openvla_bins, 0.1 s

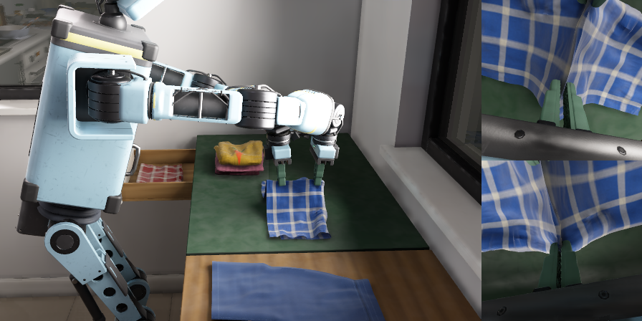R 226 59 1548, -9 92 38, -8 -39 92, 2. L 120 59 1544, 8 92 39, 8 39 -92, 7. Base. Camera 1533, 0 -93 -38

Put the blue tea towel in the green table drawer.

127 119 124 130 128 130 3 127 119 124 130 130 128 18 128 128 128
